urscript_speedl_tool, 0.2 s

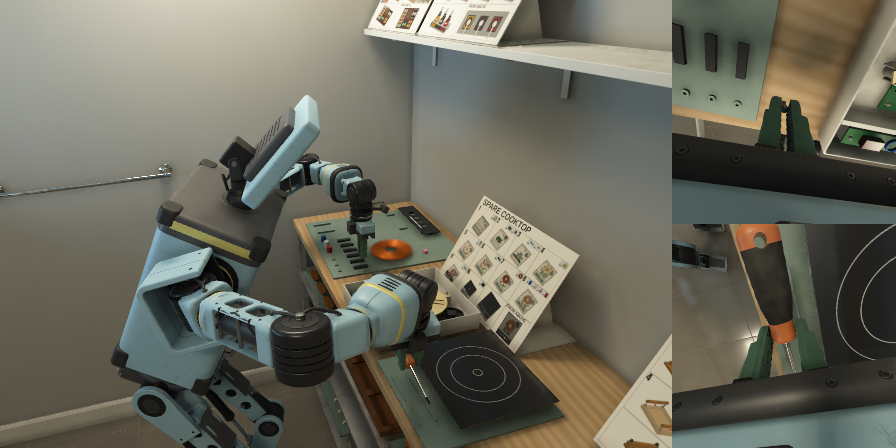R 133 755 893, -2 99 15, 97 -2 26, 26. L 53 754 1418, 0 100 0, 28 0 -96, 8. Base. Camera 855, -2 42 91, 100 4 0

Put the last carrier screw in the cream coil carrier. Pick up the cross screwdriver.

speedl(in_tool([0.091, -0.014, -0.138, -0.14, 0.92, 0.17]), a=5) # right
rq_move(255) # right
speedl(in_tool([0.075, 0.210, 0.001, 0.00, 0.00, 0.00]), a=5) # left
rq_move(255) # left
set_base([0.000, 0.000, 0.00])
